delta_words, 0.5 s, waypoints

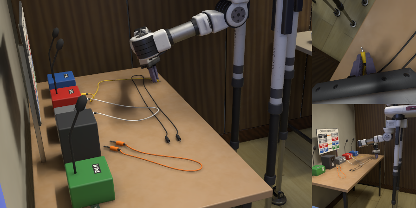R -40 689 1835, 23 96 -13, -47 -1 -88, 11. Base. Camera 703, -2 41 91, 100 5 0

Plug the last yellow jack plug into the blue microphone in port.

R left 28 up 61 near 6 ccw 25 close 11
